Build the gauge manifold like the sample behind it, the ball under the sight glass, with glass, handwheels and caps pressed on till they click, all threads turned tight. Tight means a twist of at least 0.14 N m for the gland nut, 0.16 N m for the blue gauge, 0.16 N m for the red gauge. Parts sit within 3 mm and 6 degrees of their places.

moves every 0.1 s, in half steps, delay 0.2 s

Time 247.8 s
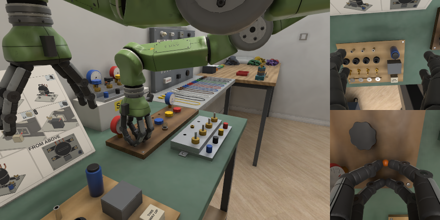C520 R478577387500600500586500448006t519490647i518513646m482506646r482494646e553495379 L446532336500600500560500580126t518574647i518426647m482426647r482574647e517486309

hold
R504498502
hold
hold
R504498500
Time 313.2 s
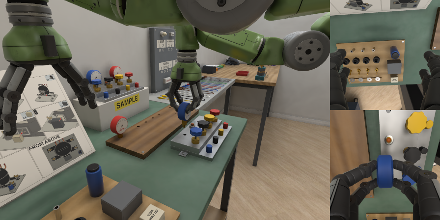C520 R518554399500600501585500447019t519482646i518518646m482518646r482483646e591507379 L447532336500600500560500580126t518574647i518426647m482426647r482574647e517486309

hold
R502500500
R502500500
R502506500
R502512500
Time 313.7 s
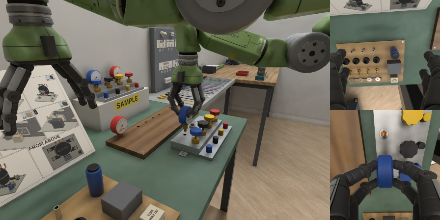C520 R518555396500600500585500447019t519482646i518518646m482518646r482483646e592508378 L446532336500600500560500580126t518574647i518426647m482426647r482574647e517486309

R502516500
R502514500
R502512500
R504510500
R504506500
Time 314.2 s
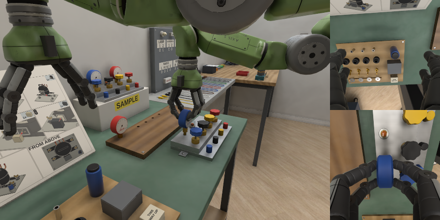C520 R518559396500600500585500447019t519482646i518518646m482518646r482483646e592509378 L446532336500600500560500580126t518574647i518426647m482426647r482574647e517486309

hold
hold
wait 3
R502500500
hold
hold
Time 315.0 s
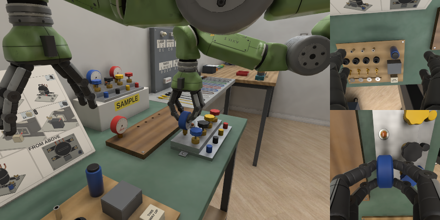C520 R518560396500600500585500447019t519482646i518518646m482518646r482483646e593510378 L446532336500600500560500580126t518574647i518426647m482426647r482574647e517486309

hold
R502502500
R502506500500504500500
R504506500500526500500
R504502500500554500500
R504502500500582500500
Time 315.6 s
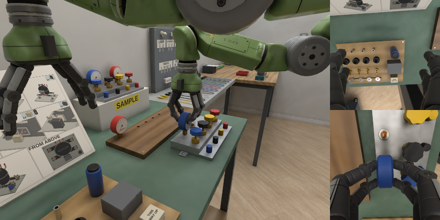C520 R518561396500600500584500445019t519482646i518518646m482518646r482483646e592510378 L447532336500600500560500580126t518574647i518426647m482426647r482574647e517486309

R504502500500600500500
R504502500500610500500
R504502498500612500500
R504500498500612500500
R504500498500612500500
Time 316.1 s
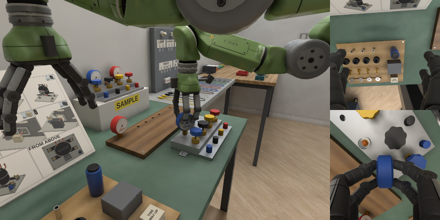C520 R518561396500600500520500402019t519482646i518518646m482518646r482483646e592512378 L447532336500600500560500580126t518574647i518426647m482426647r482574647e517486309

R502500498500612502500
R502500498500612502500
R502500498498612500500
R502500498498612500500
R502500498500612500500
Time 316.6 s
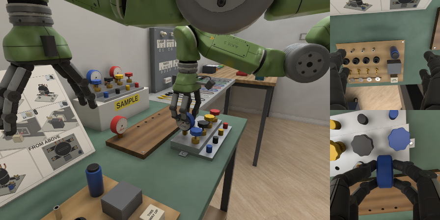C520 R518561396500600501429500429019t519482646i518518646m482518646r482483646e592515378 L447532336500600500560500580126t518574647i518426647m482426647r482574647e517486309

R502500498500612500500
R502500500500610500500
R502500500500610500500
R502500500500610500500
R502500500500608502500
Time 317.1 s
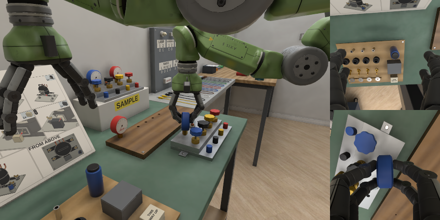C520 R518561396501600500402501519019t519482646i518518646m482518646r482483646e591516378 L447532336500600500560500580126t518574647i518426647m482426647r482574647e517486309

R502500500500594502500
R502500500500574500500
R502500500500542500500
R502500500500516500500
hold
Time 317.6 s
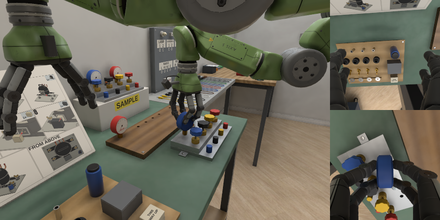C520 R518561396500600500445501584019t519482646i518518646m482518646r482483646e591518378 L447532336500600500560500580126t518574647i518426647m482426647r482574647e517486309

hold
Rt500510496i500484494m500485494r500515494
Rt500501500i500499500m500499500r500501500
Rt500499500i500501500m500501500r500499500
Rt500499500i500501500m500501500r500499500
Rt500498500i500501500m500501500r500499500
Rt500498500i500502500m500502500r500498500
Rt500491500i500510500m500509500r500491500
Rt500486500i500514500m500514500r500485500
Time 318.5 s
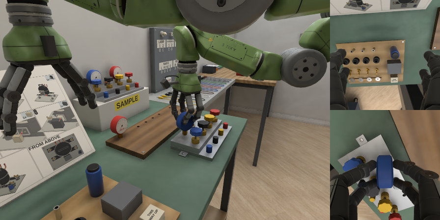C520 R518561396500600500448501585025t519479646i518521646m482521646r482480646e591518379 L447532336500600500560500580126t518574647i518426647m482426647r482574647e517486309

Rt500485500i500516500m500516500r500484500
hold
hold
hold
R502498500500486500500
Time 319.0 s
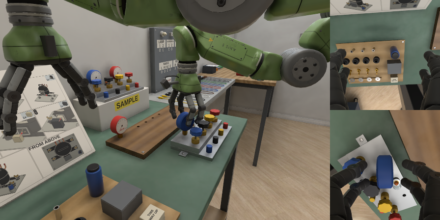C520 R518561396500600500448500585059t519462646i518538647m482538646r482463646e591518378 L447532336500600500560500580126t518574647i518426647m482426647r482574647e517486309

R502498500500458500500
R502498498500426500500t500499500
R504498498502400500500
R504496500502386500500
R504498500500380500500
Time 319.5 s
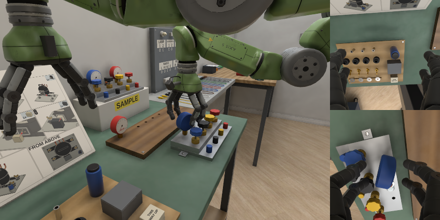C520 R518561396501600500421501561061t519461646i518539646m482539646r482462646e591517378 L446532336500600500560500580126t518574647i518426647m482426647r482574647e517486309

R502498500500380500500
R502498500500378500500
R502498500500380500500
R502498500500380500500
R502500500500380500500
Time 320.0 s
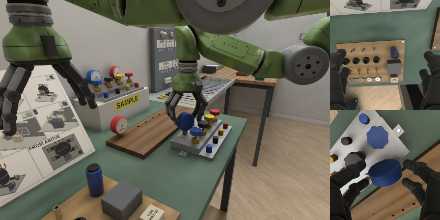C520 R518561396500600501408500461062t519461646i518539646m482539646r482462646e591516378 L447532336500600500560500580126t518574647i518426647m482426647r482574647e517486309

R502500500500378500500
R504498500500380500500
R502498500500380500500
R502498500500380500500
R502498500500380500500
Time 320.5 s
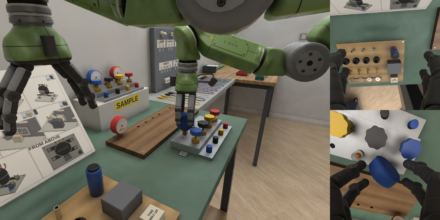C520 R518561396500600500489500401062t519461646i518539646m482539646r482462646e592514378 L447532336500600500560500580126t518574647i518426647m482426647r482574647e517486309

R502498500500380500500
R502500500500380500500
R502498500500378502500
R504498500500380502500
R502498500500380502500
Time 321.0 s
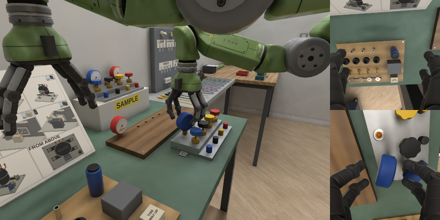C520 R518561396500600500581499442062t519461646i518539646m482539646r482462646e592511378 L447532336500600500560500580126t518574647i518426647m482426647r482574647e517486309

R502498500502380500500
R502498500502380500500
R502498498500378500500
R502498498500378500500
R502498500500380500500
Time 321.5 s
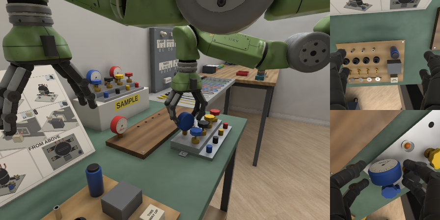C520 R518561396500600500590500543062t519461646i518539646m482539646r482462646e592508378 L447532336500600500560500580126t518574647i518426647m482426647r482574647e517486309

R504500500500380500500
R502498500500380502500
R502498500500390500500
R502498500500408500500
R502500500500438500500t500505500i500494500m500495500r500505500
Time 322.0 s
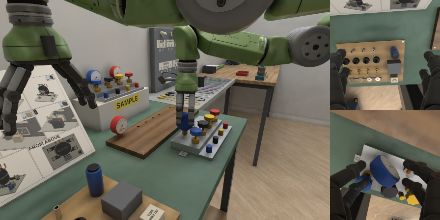C520 R518560396500600500506500600062t519461646i518539646m482539646r482462646e593505378 L447532336500600500560500580126t518574647i518426647m482426647r482574647e517486309

R504502500500470500500t500511500i500489500m500489500r500511500
Rt500512500i500488500m500488500r500512500
Rt500512500i500488500m500489500r500512500
Rt500512500i500488500m500489500r500511500
Rt500511500i500488500m500489500r500511500
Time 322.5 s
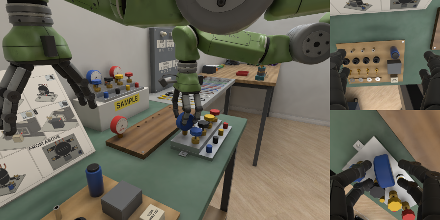C520 R518561396501600500469500595040t519472646i518528647m482529646r482472646e593503378 L447532336500600500560500580126t518574647i518426647m482426647r482574647e517486309

Rt500501500i500495500m500499500r500505500
Rt500506497i500491496m500490496r500509496
Rt500515493i500480490m500478491r500519491
Rt500522490i500472485m500471486r500526486
Rt500520491i500474487r500525488
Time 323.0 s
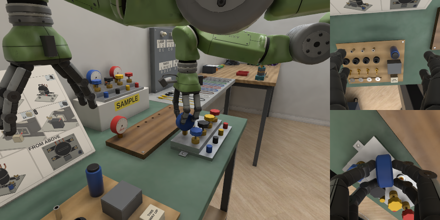C520 R518561396501600500470500595022t519480646i518518646m482521646r482483645e593503378 L446532336500600500560500580126t518574647i518426647m482426647r482574647e517486309

Rm500473488r500525488
hold
R502494500
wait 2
R502494500500528502500
R502496500500560502500
R502496500500590500500
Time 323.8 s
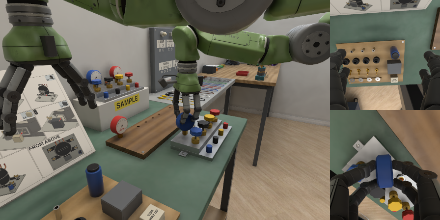C520 R518561396501600500471500596020t519481646i518517645m482519645r482483645e593503378 L446532336500600500560500580126t518574647i518426647m482426647r482574647e517486309

R502496500500608500500
R500496500500618500500
R502496500500620502500
R502496500500620502500
R502496500500622500500
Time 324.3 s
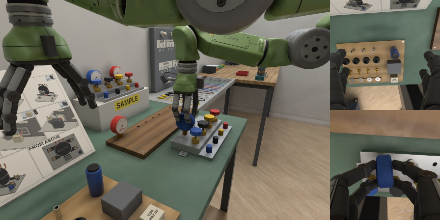C520 R518561396501600500554500584020t519481646i518517645m482519645r482483645e593506378 L447532336500600500560500580126t518574647i518426647m482426647r482574647e517486309

R502496500500622500500
R502496500500620500500
R502496500500620500500
R502496500500620500500
R502496500500622500500
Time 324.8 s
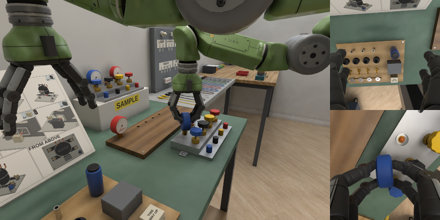C520 R518561396500600500600500493020t519481646i518517645m482519645r482483645e593509378 L446532336500600500560500580126t518574647i518426647m482426647r482574647e517486309

R502496500500622500500
R502496500500620500500
R502496500500620500500
R502496500500622500500
R502496500500620500500
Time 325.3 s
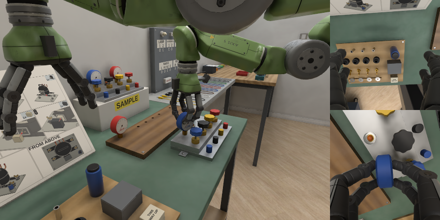C520 R518561396500600500543500410020t519481646i518517645m482519645r482483645e592512378 L446532336500600500560500580126t518574647i518426647m482426647r482574647e517486309

R502496500500620500500
R504496500500622500500
R502496500500622500500
R502496500500620500500
R502496500500620500500
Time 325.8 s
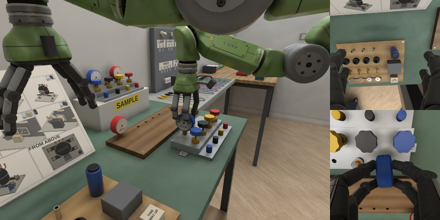C520 R518561396500600500441500419020t519481646i518517645m482519645r482483645e592515378 L446532336500600500560500580126t518574647i518426647m482426647r482574647e517486309

R502496498500622500500
R502496500500622502500
R502496500500620502500
R502496498500620500500
R502496498498618500500
